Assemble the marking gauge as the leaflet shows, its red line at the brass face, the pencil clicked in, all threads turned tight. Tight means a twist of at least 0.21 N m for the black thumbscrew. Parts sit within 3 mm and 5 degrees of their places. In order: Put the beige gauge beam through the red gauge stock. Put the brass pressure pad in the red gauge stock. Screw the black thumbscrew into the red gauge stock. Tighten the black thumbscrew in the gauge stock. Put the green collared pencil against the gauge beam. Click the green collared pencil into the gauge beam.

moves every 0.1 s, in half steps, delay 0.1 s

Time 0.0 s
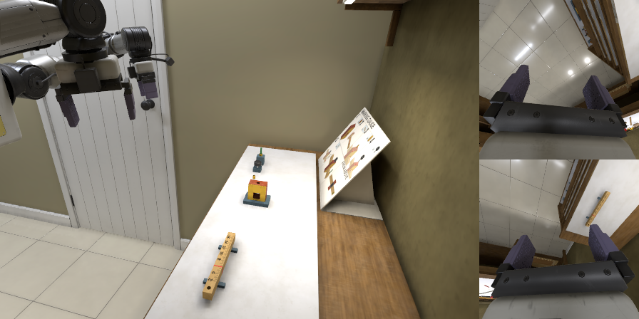C525 R433538380505599510595492529094e385513311 L421550489514599496546490412094e363515553

hold
B503500500
B512500500
B525500500
B537500500
B547501500
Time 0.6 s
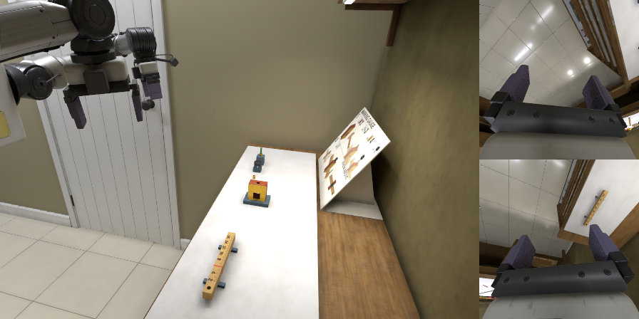C525 R439539379505599510595492529094e390513310 L427550487514599496546490412094e368515552

B556501500
B562500500
B565500500
B567501499
B565501499
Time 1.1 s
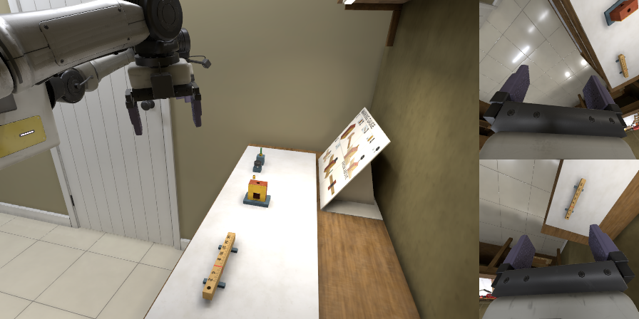C525 R470538371505599510595492529094e418513303 L458550479514599496546490412094e396515545

B562500500
B556500500
B548501500
B538501500
B526500500
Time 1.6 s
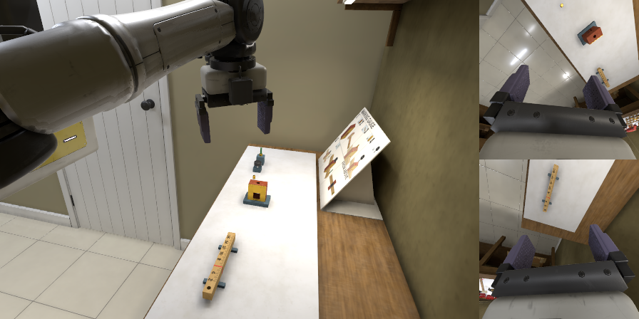C525 R499538364505599510595492529094e448513295 L488550472514599496546490412094e427515537

B514500500
hold
hold
hold
hold
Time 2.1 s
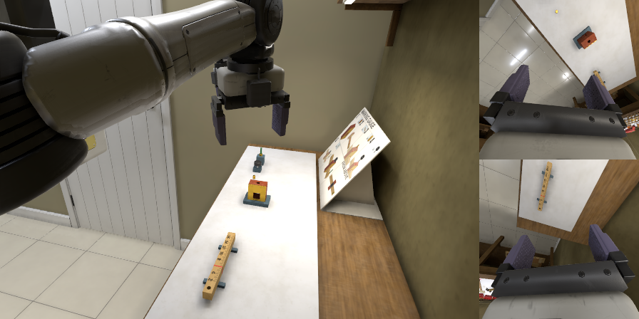C525 R504539363505599510595492529094e456513294 L492550471514599496546490412094e434515535

hold
hold
hold
hold
R496514498504504499462 L507516502501504494460
R492532499512508499500 L518534507503508488460
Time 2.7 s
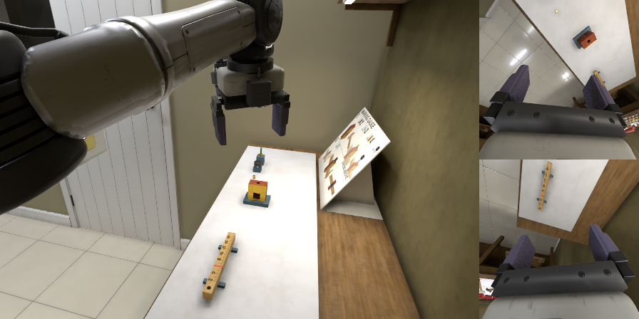C525 R504538363505599510595492529094e456513294 L492550471514599496546490412094e434515535

R485558496519514499500 L528562512506512478460
R481578494526520498500 L539582516510516470460
R476598490533524501500 L547600520513520463461
R471608491538528502500 L553610521517522458500e484674499
R469614491540528503500 L555616522520522456500e470650490
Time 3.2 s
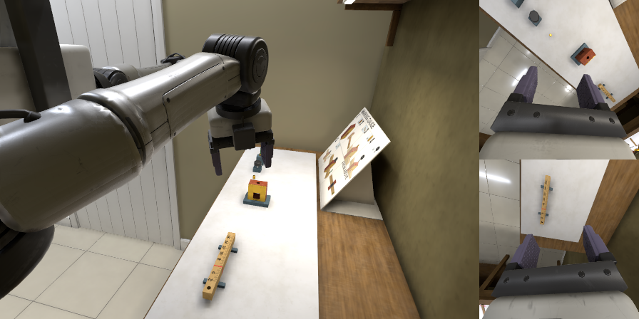C525 R500555361509596528598487513072e451527282 L501567475534594500532488406065e434538538

R470614492541528505500 L553614526523520456500e457606492
R471612491542526507500 L550606525522518459500e457584489
R471612491540524508500 L545602521520516463500e462576485
R473604490536520508500 L535592514512510476500
R479596491530516508500 L524584512506504491500
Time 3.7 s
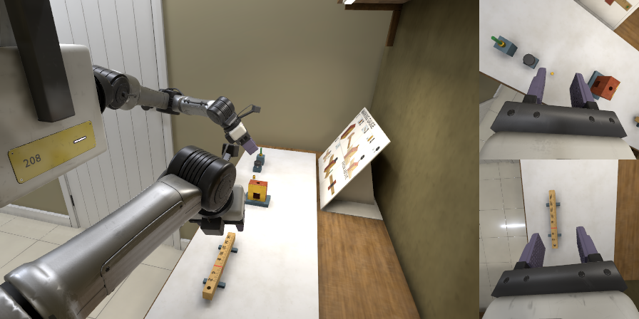C525 R492585359515580558598493484056e437554267 L514596481566575506512498401044e425567535

R485584493518510504500 L517562510
R489574495 L511544505
R492554496 L506526501
R495538496 L503516500
R498522497e497504500 L501506502
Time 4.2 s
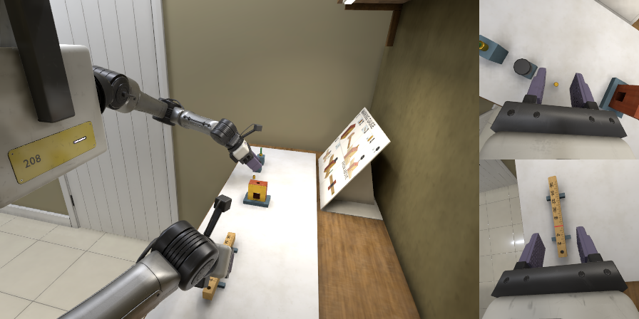C525 R488606357517572567597500476056e427569264 L518611482569572507510500401044e424575532

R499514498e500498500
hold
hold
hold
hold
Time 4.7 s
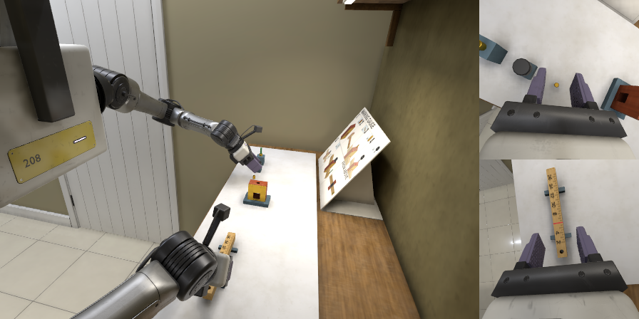C525 R488609357517572567597500476056e426569264 L518612483569572507510500401044e424575532

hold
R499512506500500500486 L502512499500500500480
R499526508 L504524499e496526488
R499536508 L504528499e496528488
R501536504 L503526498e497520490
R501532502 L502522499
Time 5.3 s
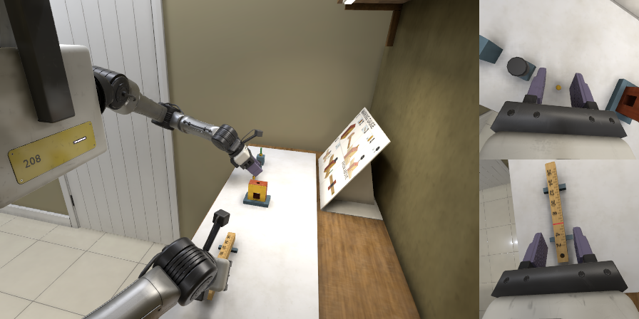C525 R488615358517572567597500476042e427572266 L519616482569572507510500401038e423579530

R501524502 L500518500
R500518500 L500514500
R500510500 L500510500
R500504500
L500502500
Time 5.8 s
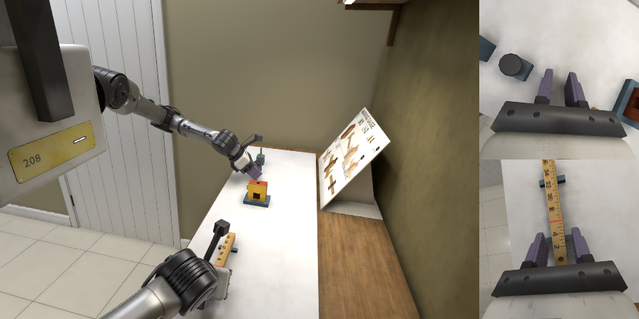C525 R488620359517572567597500476042e426574267 L519620482569572507510500401024e423582529

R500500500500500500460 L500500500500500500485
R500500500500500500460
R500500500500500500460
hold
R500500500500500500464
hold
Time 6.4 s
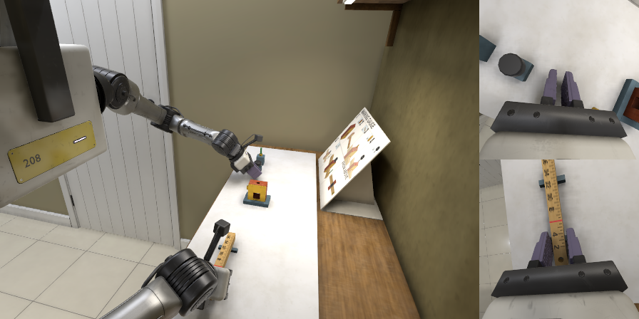C525 R488620359517572567597500476023e426574267 L519620482569572507510500401008e422582529

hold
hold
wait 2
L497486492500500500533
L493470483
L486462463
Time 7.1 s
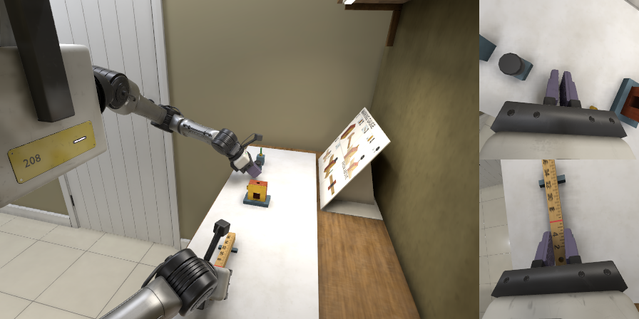C525 R488620359517572567597500476019e426574267 L519618481569572507510500401007e423581529

L479464444
L474478430e514540472
L474490430
L478498447
L487498465
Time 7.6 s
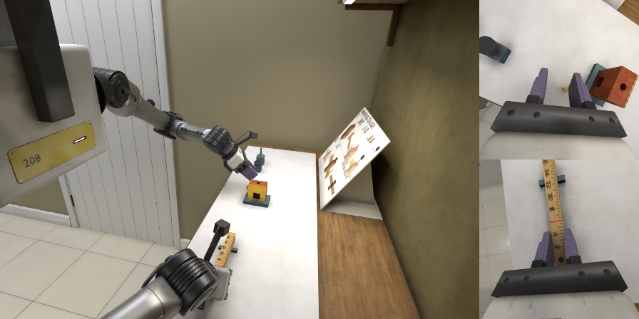C525 R488620359517572567597500476019e426574267 L513612466569572507510500401040e426587524

L493498480
L496498488
L496500495
hold
hold
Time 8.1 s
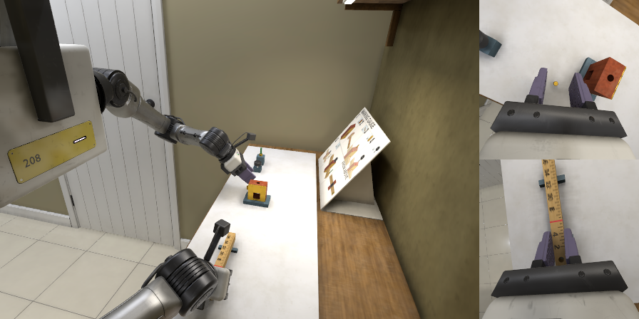C525 R488620359517572567597500476019e426574267 L511612462569572507510500401040e428590521

hold
hold
L506516501500498497484
L508532501
L507536500500500500500
L504532499
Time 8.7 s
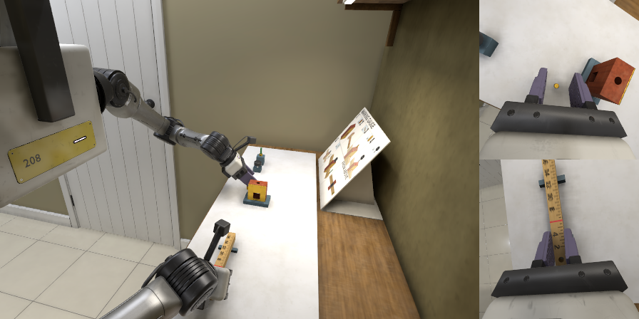C525 R488620359517572567597500476019e426574267 L512616462570571508511500401040e427592520

L503524500
L500514500
L498506501
hold
hold
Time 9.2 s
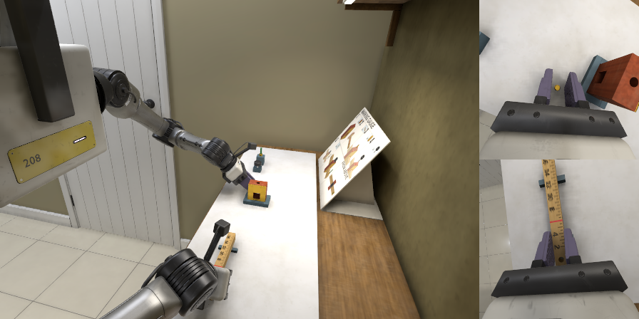C525 R488620359517572567597500476019e426574267 L513621462569572507511500401024e426593519

L500500500500500500484
hold
hold
hold
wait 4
R500486503 L500482500500502500500e503498500
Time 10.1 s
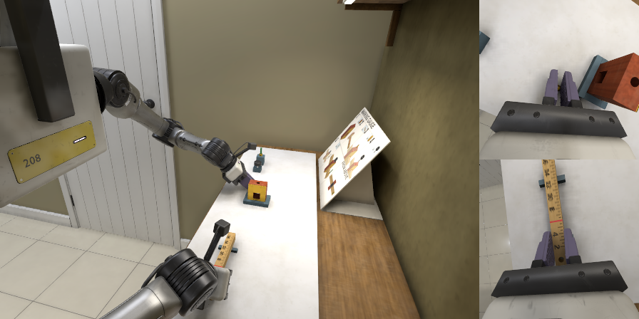C525 R488620359517572567597500476019e426574267 L513621462569572507511500401009e426593520

R504472509 L500462500500504500500
R518474534 L502438499500506500500
R530488565 L504420499500510500500
R540498585 L505414504500510500500e526456523
R542502591 L506422505500508500500e523462518
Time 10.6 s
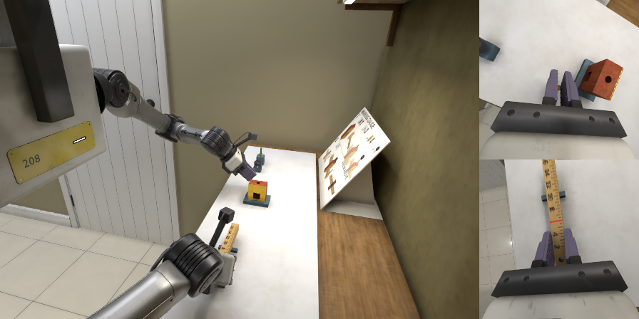C525 R491616365517572567597500476019e432574271 L513609462570572504506500400009e430588523

R540502589 L506442501500506500500e518470511
R539502588 L506462501500506500500e513478508
R536502580 L504478502e506486505
R531502566 L502488503
R521500546
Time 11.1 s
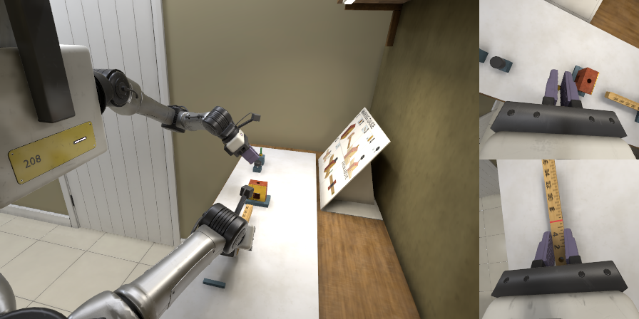C525 R501616389516572567597500476019e447577291 L514595463570572500500500400009e434581526

R513502528
R507500517 L500500497
R505500511
hold
hold
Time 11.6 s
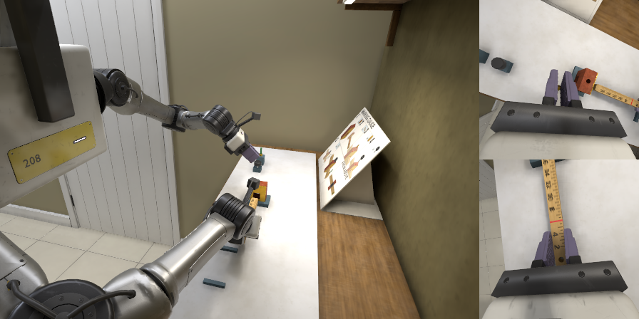C525 R505616397517572567597500476019e451577299 L514594463570572500500500400009e434580526

hold
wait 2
R501502512
R504502522
R507500530
R508500529
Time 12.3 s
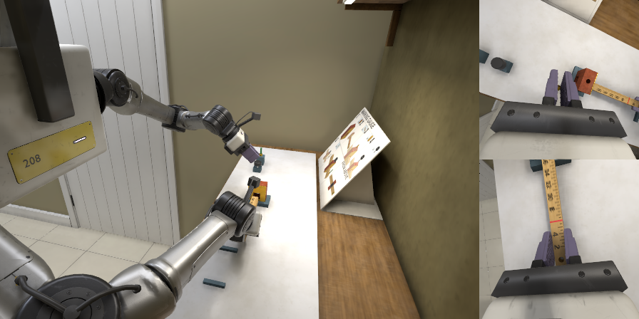C525 R505617400517572567597500476019e451578301 L514594463570572500500500400009e434580526

R507500527
R508500529
R508500534
R509500540
R513498548
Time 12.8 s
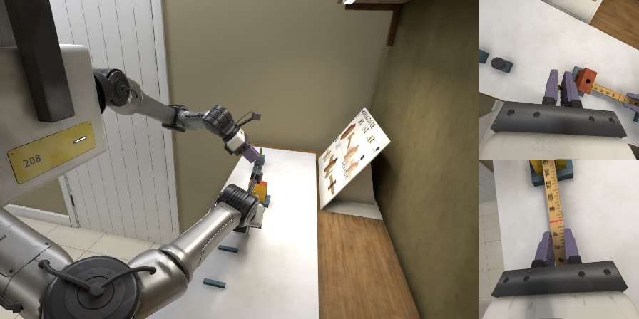C525 R507617408517572567597500476019e454578308 L514594463570572500500500400009e434580526

R514498554
R515500558
R515500558
R514500557
R512498553
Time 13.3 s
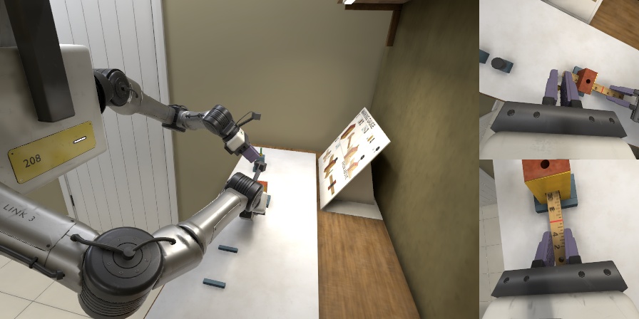C525 R511617423517572567597500476019e458577322 L514594463570572500501500400009e434580526

R510498545
R508500531
R504500519
R504500512
hold
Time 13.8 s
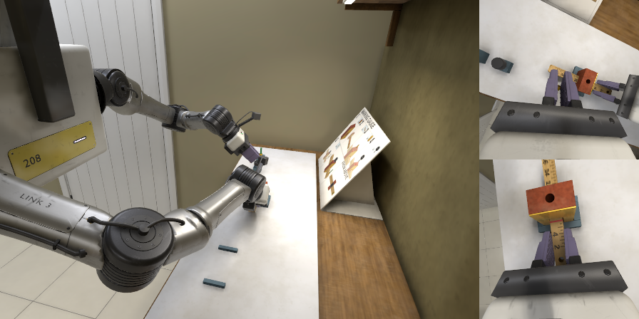C525 R513617432517572567597500476019e459576333 L514594463570572500500500400009e434580526

hold
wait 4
R500500500500500500523
hold
hold
hold
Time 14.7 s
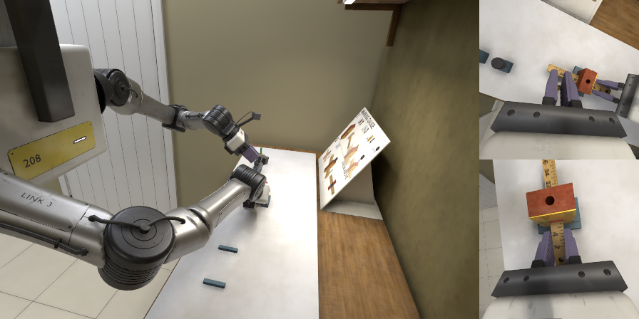C525 R513617432517572567597500476019e459576334 L514594463570572500500500400009e434580526

hold
hold
hold
hold
R498494494
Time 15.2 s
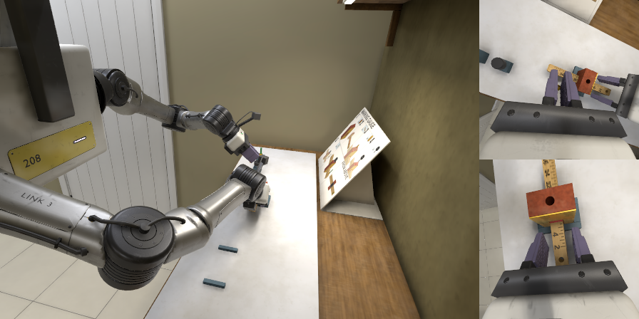C525 R513617432517572567597500476042e459576334 L514594463570572500500500400009e434580526

R495482479503504500500
R489466458503508500500 L501500492
R481450437502510499500 L505504476500502500500
R471444422503512498500 L513508456
R459448413504514499500 L518512437500504500500
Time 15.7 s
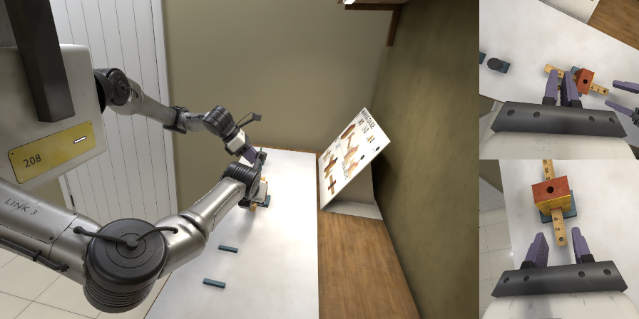C525 R510608423521571567595500470042e459574323 L515595460570572500500500400009e435582524

R452452411504514499500e475484394 L519512427500504500500
R451452412504514499500 L516512434500504500500
R452456417504514499500 L513514451
R453462423503512500500 L507520472e510526470
R462468438503510500500 L502520489e498518484
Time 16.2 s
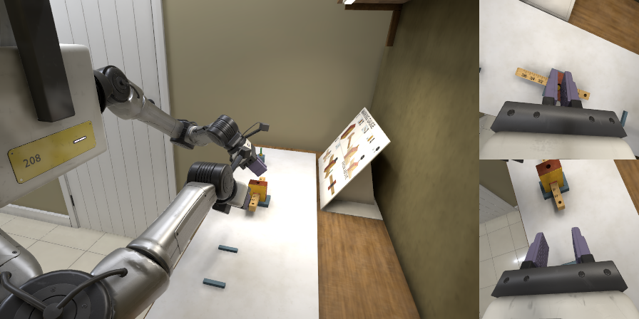C525 R498596399531568566591500458042e452571296 L520598444570572498497500400009e446592511

R474476457502506499500 L499518496
R484486475502504499500 L501514502
R491492484 L501514502
R496496491 L500512500
L500510500
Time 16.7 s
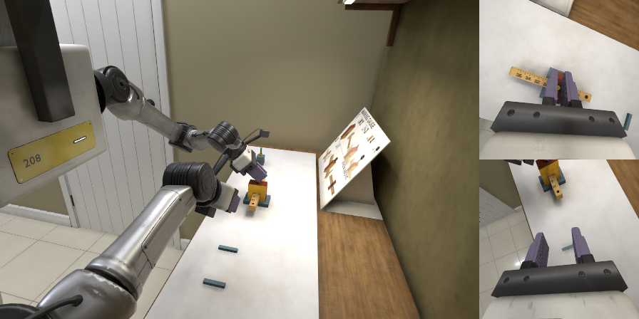C525 R493591390535567566589500454042e446570285 L520603443570572498497500400009e445595509

L500506500
hold
L500500500
hold
hold
L500500500500500500513
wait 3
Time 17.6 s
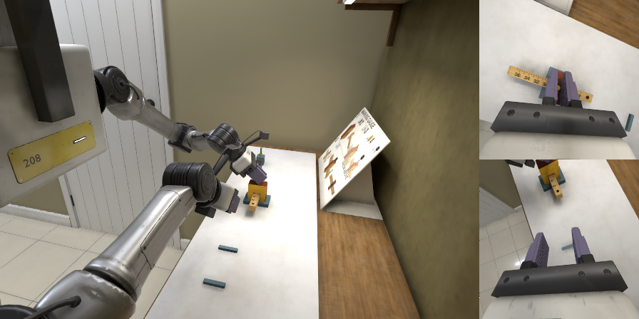C525 R493591390535567566589500454042e446570285 L520604443570572498497500400009e444595509

hold
hold
hold
hold
L498490501
L494474502
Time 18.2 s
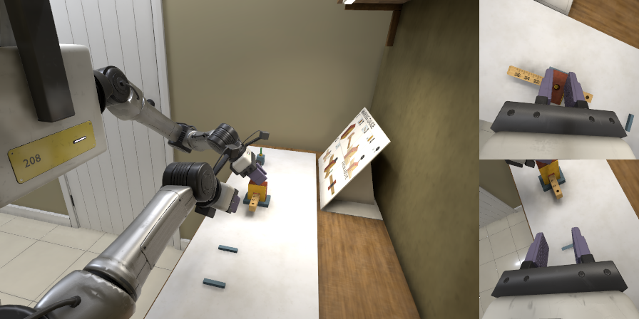C525 R493591390535567566589500454042e446570285 L520604443570572498497500400022e444596509

L492462513492492503533
L494462529480478510500
L497474544467460516500e492508499
L499490550455444523500e487526485
L501502549449432525500e487536475
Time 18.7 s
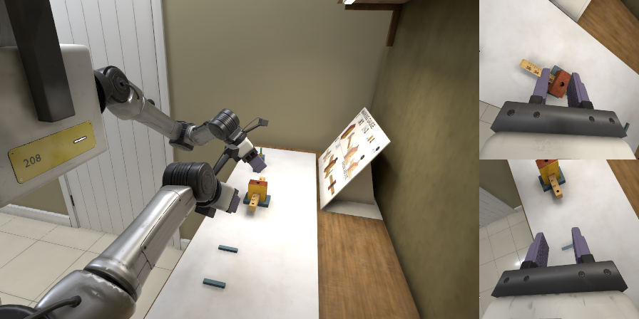C525 R493591390535567566589500454042e446570285 L518596450564577498518483403037e444594510

L501504549449426525500e491536467
L502504550452424525500e498528470
L502506550456422527500e504498499
L502506550460420527500e510468530
L504502554464418526500e509450546
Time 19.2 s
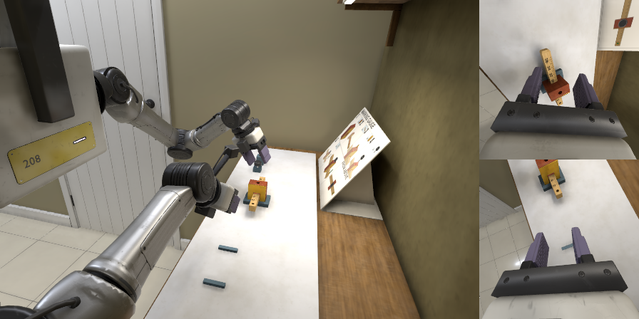C525 R493591390535567566589500454042e446570285 L518597463545589498578460452055e443601505

L503502552467416526500e508442549
L502504550472414526500e508438549
L501504549476412525500e505436548
L502502550478412524500e506432545
L502502550480412524500e506428542
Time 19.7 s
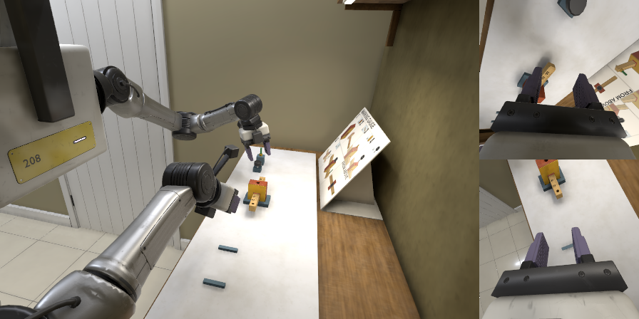C525 R493591390535567566589500454042e446570285 L519598476524597500592477533055e445586517

L501504552486410525500e507426540
L501506552490410524500e508436529
L501510549495414524500e507454517
L503522548497434517500e501478509
L505538551499466508500
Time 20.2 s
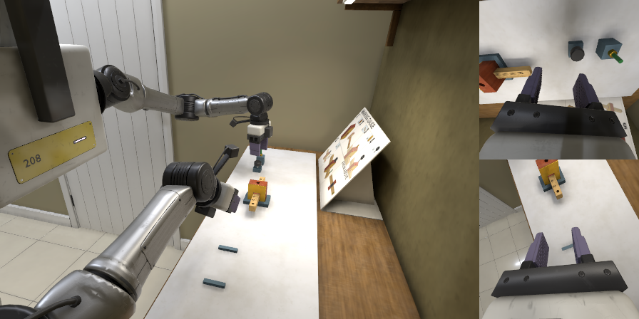C525 R493591390535567566589500454042e446570285 L519600490502600500542499591055e446569526

L503546545
L501538532
L500526517
L501516509
L501508504
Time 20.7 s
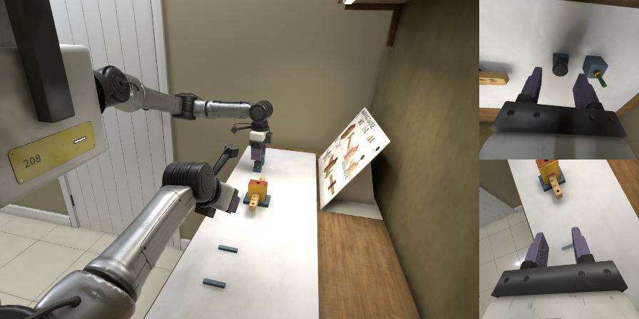C525 R493591390535567566589500454042e446570285 L520609499500600500534500594055e444569527

hold
L500502500
hold
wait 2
L498514501500500500491
L498528501
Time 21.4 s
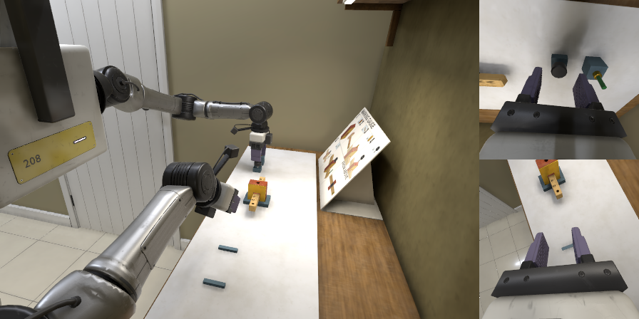C525 R493591390535567566589500454042e446570285 L520610499500600500535500594055e443569527

L497532500
L499528498
L500520500
L500512500
L500506500
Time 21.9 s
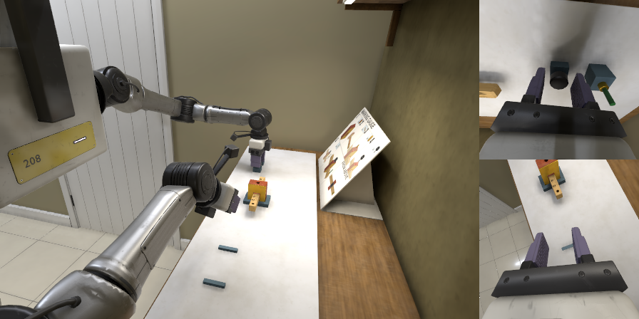C525 R493591390535567566589500454042e446570285 L520617499500600500535500594046e443571527

hold
hold
L500498500500500500460
L500498500500500500460
L500500500500500500460
hold
L500500500
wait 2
L500500500500500500460
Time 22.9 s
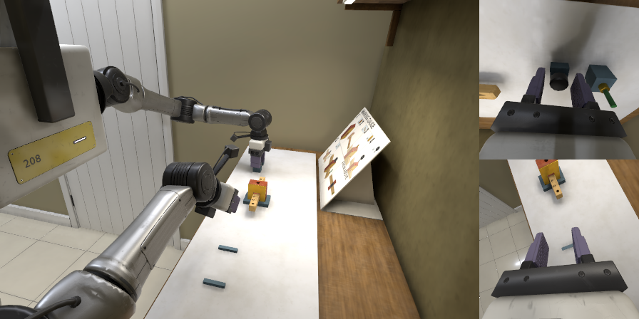C525 R493591390535567566589500454042e446570285 L520618499500600500535500594044e443572527

L500500500500500500465
hold
hold
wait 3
L500482500
L500460500
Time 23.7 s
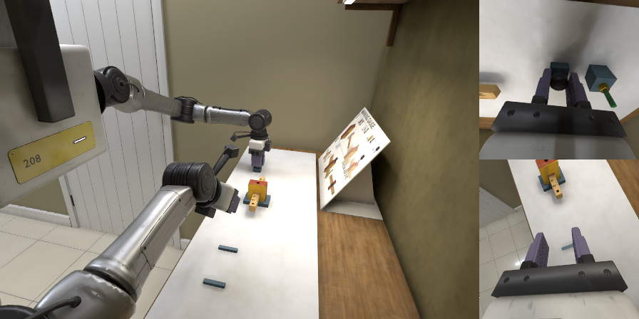C525 R493591390535567566589500454042e446570285 L520618499500600500535500594028e443572527

L502430496
L501414487500496500500
L498422457500478500500
L495444425500454500500e531494485
R499500498 L493472401498436501500e539494479
